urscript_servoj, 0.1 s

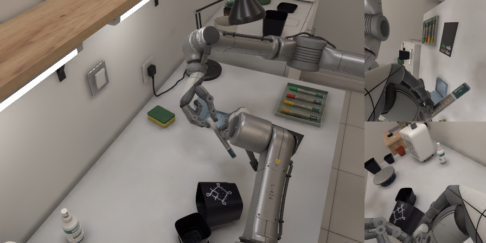R joints 80 29 -47 58 115 -91 18, 674 0 962, -77 25 -59, 53 76 -37, 8, tips 16 37 134, 20 64 136, 5 59 134, -11 47 60. L joints 55 42 -42 125 60 -63 -39, 628 13 945, 69 -17 -70, 27 96 3, 0, tips 19 -49 130, 25 -58 134, 7 -55 132, -11 -46 60. Torso joints 590. Camera 423 674 1608, 33 -66 -67, -90 -43 -3
servoj([1.4040, 0.5012, -0.8229, 1.0120, 2.0131, -1.5796, 0.3144]) # right
rq_move(236) # right
set_thumb([0.016, 0.037, 0.134]) # right
set_index([0.020, 0.064, 0.136]) # right
set_middle([0.005, 0.059, 0.134]) # right
set_ring([-0.011, 0.047, 0.060]) # right
servoj([0.9661, 0.7412, -0.7362, 2.1821, 1.0535, -1.1014, -0.6828]) # left
rq_move(255) # left
set_thumb([0.019, -0.049, 0.130]) # left
set_index([0.025, -0.058, 0.134]) # left
set_middle([0.007, -0.055, 0.132]) # left
set_ring([-0.011, -0.046, 0.060]) # left
set_torso([0.590])

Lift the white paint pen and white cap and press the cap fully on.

servoj([1.4024, 0.5027, -0.8224, 1.0171, 2.0172, -1.5810, 0.3191]) # right
rq_move(255) # right
set_thumb([0.021, 0.067, 0.122]) # right
set_index([0.021, 0.041, 0.126]) # right
set_middle([0.006, 0.051, 0.131]) # right
set_ring([-0.011, 0.046, 0.060]) # right
servoj([0.9501, 0.7455, -0.7404, 2.1964, 1.0380, -1.0995, -0.6788]) # left
set_thumb([0.020, -0.064, 0.124]) # left
set_index([0.023, -0.048, 0.131]) # left
set_middle([0.006, -0.049, 0.130]) # left
